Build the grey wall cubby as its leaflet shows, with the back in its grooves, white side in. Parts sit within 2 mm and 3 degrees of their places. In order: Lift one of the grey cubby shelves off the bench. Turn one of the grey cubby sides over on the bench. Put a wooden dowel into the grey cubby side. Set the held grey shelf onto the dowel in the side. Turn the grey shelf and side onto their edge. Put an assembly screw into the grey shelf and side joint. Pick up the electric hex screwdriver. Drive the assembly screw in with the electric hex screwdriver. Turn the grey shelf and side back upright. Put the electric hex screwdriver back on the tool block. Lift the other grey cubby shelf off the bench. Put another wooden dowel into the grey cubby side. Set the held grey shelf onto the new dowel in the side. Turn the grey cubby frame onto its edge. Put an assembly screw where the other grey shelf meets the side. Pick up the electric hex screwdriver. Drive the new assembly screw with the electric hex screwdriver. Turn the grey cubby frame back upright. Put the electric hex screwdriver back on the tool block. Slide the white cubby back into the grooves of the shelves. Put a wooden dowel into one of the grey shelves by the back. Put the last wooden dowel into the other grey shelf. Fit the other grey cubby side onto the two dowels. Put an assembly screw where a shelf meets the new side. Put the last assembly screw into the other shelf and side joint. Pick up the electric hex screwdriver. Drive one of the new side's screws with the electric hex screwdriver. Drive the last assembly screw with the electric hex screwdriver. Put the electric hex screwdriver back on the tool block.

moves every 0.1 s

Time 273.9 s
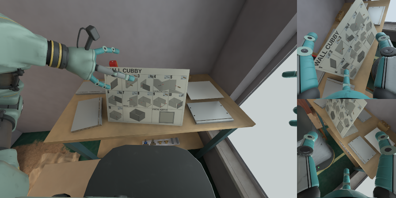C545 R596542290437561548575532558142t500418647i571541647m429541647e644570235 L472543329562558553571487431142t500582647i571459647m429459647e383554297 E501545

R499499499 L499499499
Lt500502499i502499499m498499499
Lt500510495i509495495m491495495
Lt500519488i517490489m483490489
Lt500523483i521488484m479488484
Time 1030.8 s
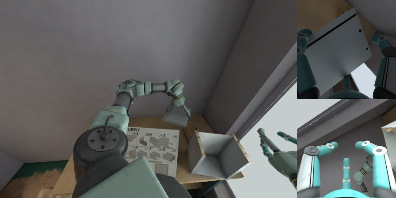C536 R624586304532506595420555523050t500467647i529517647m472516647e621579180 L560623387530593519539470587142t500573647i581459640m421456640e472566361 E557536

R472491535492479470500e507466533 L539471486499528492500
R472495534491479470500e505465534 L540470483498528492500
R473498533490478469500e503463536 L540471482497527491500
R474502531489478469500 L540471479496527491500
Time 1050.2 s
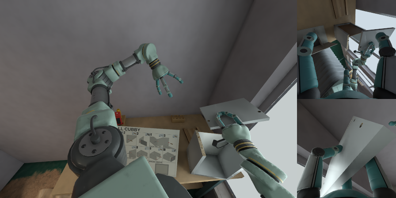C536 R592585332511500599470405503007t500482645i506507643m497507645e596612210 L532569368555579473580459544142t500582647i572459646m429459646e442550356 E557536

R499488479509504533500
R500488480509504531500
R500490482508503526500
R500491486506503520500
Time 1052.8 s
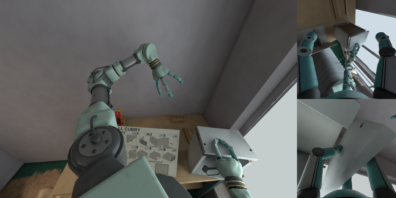C536 R588613314514496599501400495006t500482645i506507643m497506645e574635188 L533569369555579473580459544142t500582647i572459646m429459646e442550356 E557536

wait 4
R500498499
hold
hold
R500498499
hold
hold
R499498499
R499499499
R498501499
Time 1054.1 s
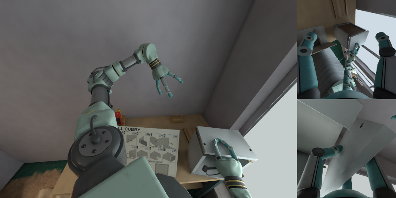C536 R588614315514496599501400495006t500482645i506507643m497506645e574635188 L533569369555579473580459544142t500582647i572459646m429459646e442550356 E557536

R498502498
R498502498
R499501498
hold
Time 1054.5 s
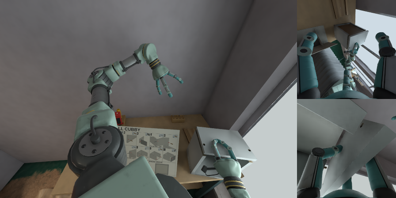C536 R588615314514496599501400496006t500482645i506507643m497506645e573635188 L533569369555579473580459544142t500582647i572459646m429459646e442550356 E557536

hold
hold
R499499499
hold
R499501498501500499500
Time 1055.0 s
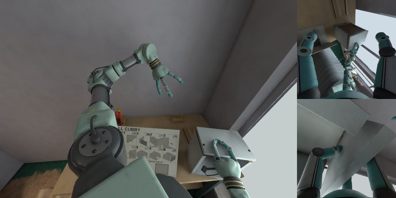C536 R587615315514496599502400496006t500482645i506507643m497506645e573635188 L533569369555579473580459544142t500582647i572459646m429459646e442550356 E557536

R499502498
R500503498
R500503498
R500503498
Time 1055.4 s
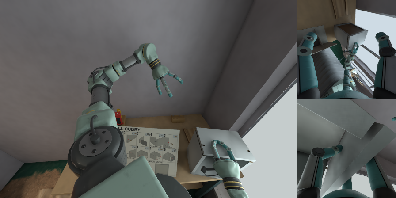C536 R588617315514495599501400495006t500482645i506507643m497506645e572635188 L533569369555579473580459544142t500582647i572459646m429459646e442550356 E557536

R499503498
hold
hold
hold
L504500496501500500500t500496500i495503501m504502501
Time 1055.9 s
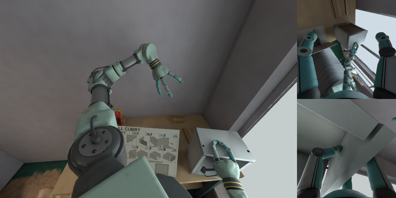C536 R588617315514495599501400495007t500482644i506507643m497507645e572635188 L533569369555579473580459544142t500582647i572459646m429459646e442550356 E557536

L511502493502500501500t500495500m505503501
L522506488504501503500i495503500m505503500
L532510484505502504500t500497500i496502500
L539513481507503505500t500497499i497502499m503502499
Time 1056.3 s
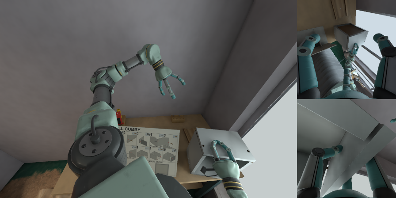C536 R588617315514495599501400495007t500482644i506507643m497507645e572635188 L536570367554580474581460543137t500577647i566462647m434462647e446550357 E557536

L543514479508503506500t500497500i496502500m503502500
L545514478508504507500t500497500i496502500m504502500
L545515476508504507500t500497500i496503500m504502500
L545515476508504507500t500497500i496503500m504502500
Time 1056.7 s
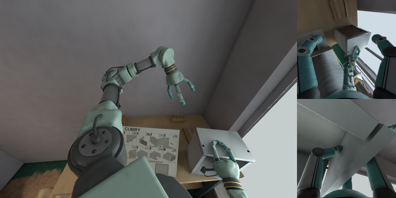C536 R587617315514495599501400494007t500482644i506507643m497507645e572635188 L550576361546586479586462536127t500573647i561465647m438464647e459551361 E557536

L544515476508505507500t500497500i496503500m504502500
L544515476508505508500t500497500i496502500m504502500
L543515476508505508500t500497500i495502500m504502500
L544515476507505508500t500497500i495502500m504503500
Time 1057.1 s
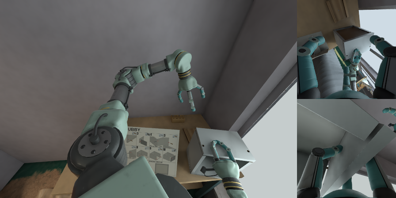C536 R587617315514495599501400494007t500482644i506507643m497507645e572636188 L563581354538591484590467529117t500569647i556468647m443467647e474550362 E557536

L544515477507505508500t500496500i495503500m504503500
L544515477507506508500t500496500i496503500m504503500
L543516477506506508500t500496500i496503500m504502500
L543516476506506507500t500496500i495503500m504502500
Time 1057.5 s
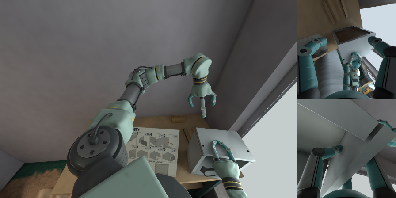C536 R587617315514495599501400494007t500482644i506507643m497507645e571636188 L576586348530595488594473521106t500564647i551471646m447470647e491549361 E557536

L543516476505506507500t500496500i495503500m504502500
L543516476505506507500t500496500i495503500m504502500
L543516476505506507500t500496500i495502500m504503500
L543517476505506508500t500496500i495502500m504503500
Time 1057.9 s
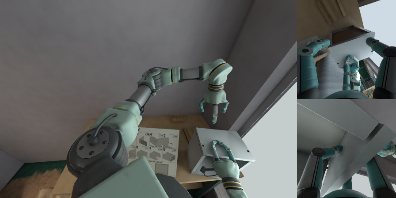C536 R587617315514495599501400494007t500482644i506507643m497507645e571636188 L589592341521597491597480514096t500560647i545474646m452472647e508548356 E557536

L542517475505506507500t500496500i495503500m504503500
L541517474504505507500t500496500i496503500m505502500
L540517473504505507500t500496500i496503500m505502500
L539518473503505507500t500496500i496503499m505502500
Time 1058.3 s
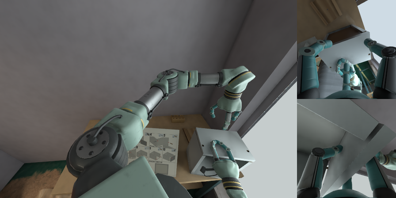C536 R587617315514495599501400494007t500482644i506507643m497507645e571636188 L602597334513599495599487507085t500555647i541477646m457475647e524547348 E557536

L538518473503506506500t500496500i496502498m504503500
L536518472503506506500t500496500i496502497m504503500
L534518472503506506500t500495500i495503494m504503498
L531517472504505506500t500495500i496502494m504502496
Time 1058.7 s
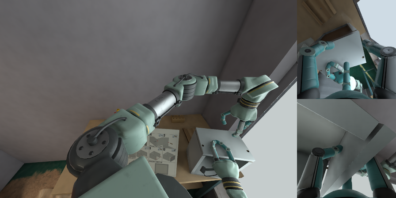C536 R587617315514495599501400494007t500482644i506507643m497507645e571636188 L613603327506600497600494501074t500550647i535480643m461478646e539548336 E557536

L528515474503505505500t500495500i496502494m505503494
L521512478503504504500t500495499i496502494m504502494
L514508484t500495497i496502494m504502494
L507504490t500495496i496502495m504502494
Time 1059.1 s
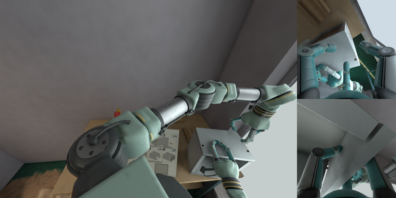C536 R587617315514495599501400494007t500482644i506507643m497507645e571636188 L620608320500600499600500496061t500544646i529483635m467481639e549549324 E557536

L503501495501501500500t500495494i496502497m504502494
L500500498t500495494i496502499m504502495
Lt500495494i496502500m504502497
Lt500495494i496503500m504503499
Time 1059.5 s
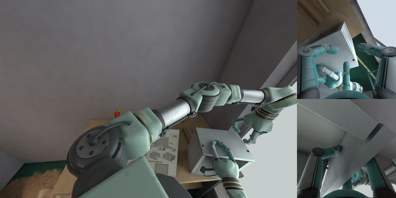C536 R587617315514495599501400494007t500482644i506507643m497507645e571636188 L622608319500600500600500496049t500537639i525485633m472484633e550549322 E557536

Lt500495495i496503500m504502500
Lt500496496i496503500m504503500
Lt500496498i496503500m505503500
Lt500496499i495502500m505503500
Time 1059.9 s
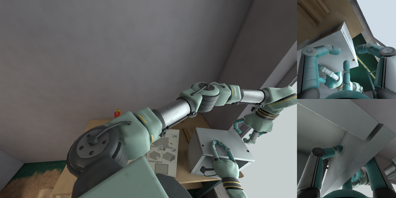C536 R587617315514495599501400494007t500482644i506507643m497507645e571636188 L622609319500600500600500495038t500531633i521488633m477487633e550549322 E557536

Li495502500m505502500
Lt500497500i495502500m505502500
Lt500494500i496503500m505503500
Lt500494500i496503500m504503500
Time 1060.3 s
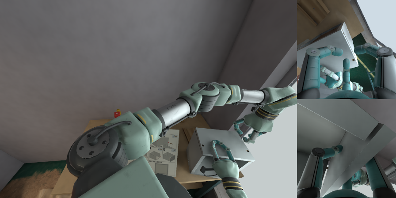C536 R587617315514495599501400494007t500482644i506507643m497507645e571636188 L622609319500600500600500495027t500527633i515491633m483490633e550549322 E557536

Lt500494500i496503500m505503500
Lt500495500i495503500m505503500
L497499500t500495500i495503500m505503500
Lt500495500i495503500m505503500
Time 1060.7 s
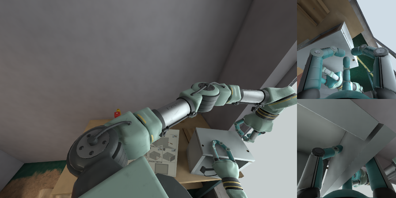C536 R587617315514495599501400494007t500482644i506507643m497507645e571636188 L621608319500600500600500495014t500520633i510494633m488493633e550549322 E557536

Lt500495500i495503500m505503500
Lt500495500i495503500m505503500
Lt500495499m505503499
Lt500494499m505503499
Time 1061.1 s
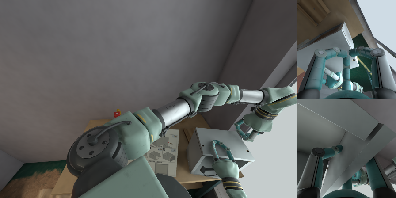C536 R587617315514495599501400494007t500482644i506507643m497507645e571636188 L621609319500600500600500495003t500514633i506497634m492496634e550549322 E557536

Lt500495500m504502499
L498501499t500495500
L499506499t500495500
L499512499t500494499i497500498
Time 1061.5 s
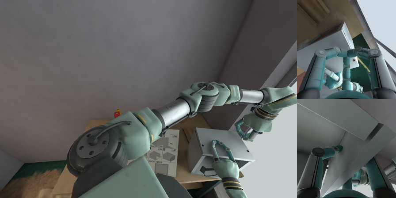C536 R587617315514495599501400494007t500482644i506507643m497507645e571636188 L621609319500600500600500495000t500509633i506497634m493497634e550549322 E557536

L499519499t500498498i495502496m505502496
L499521499t500498498i494503496m506503496
L499521499t500498498
L499518499t500497498
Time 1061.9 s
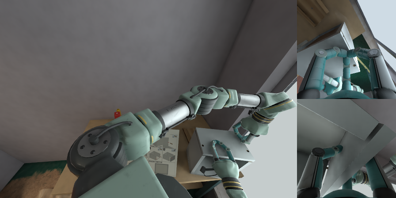C536 R587617315514495599501400494007t500482644i506507643m497507645e571636188 L621614319500600500600500495000t500508633i506497634m494496634e551553322 E557536

R499501499 L499516499m506503496
L498515499
L498518499
R499500499 L498520499
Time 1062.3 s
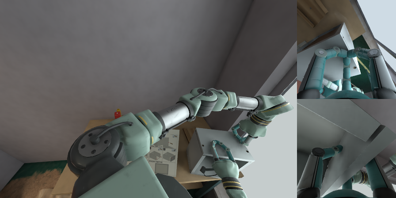C536 R587618315514495599501400495007t500482645i506507643m497507645e571636188 L622618320501600500600499495000t500508633i507498633m494497633e551555322 E557536

L499521500
hold
Lt500498499i494501498
L498512499t500499500i495501499m505503499
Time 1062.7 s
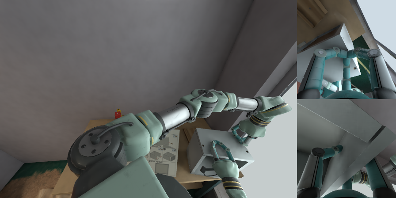C536 R588618315515495599501400495006t500482645i505507643m497506645e572636189 L623619320501600500600499496000t500507631i506497631m494497631e552556321 E557536

L498503499
L498493499m504503499
L498482499499500501500
L498474499t500499500
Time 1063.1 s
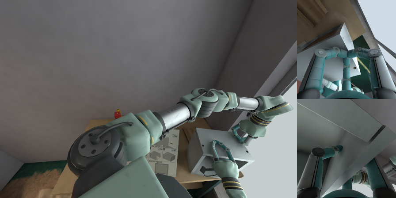C536 R587618315514495599501400495007t500482644i506507643m497507645e571636188 L622618320500600500600500495000t500508632i506497633m494497633e551555321 E557536

L497470499i496501497
L496475498
Lm504502497
L498492499
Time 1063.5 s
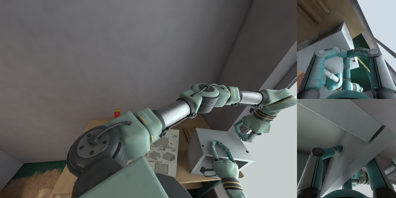C536 R587618315514495599501400495006t500482645i506507643m497506645e571636188 L622611319500600500600500496000t500509632i507497633m494497633e551550321 E557536

hold
R499498499
Lt500498499
Lm503503497
L493496500
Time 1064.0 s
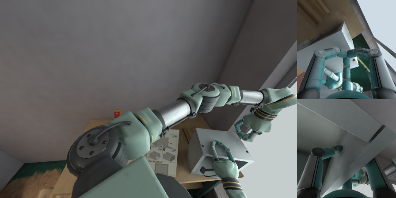C536 R587618315514495599501400495006t500482645i506507643m497506645e570636188 L622610319500600500600500496000t500509632i506497633m494497633e551550321 E557536

L486491502501501499500i497502497
L473486507502502497500
L459481511503503496500
L445480514503502496500
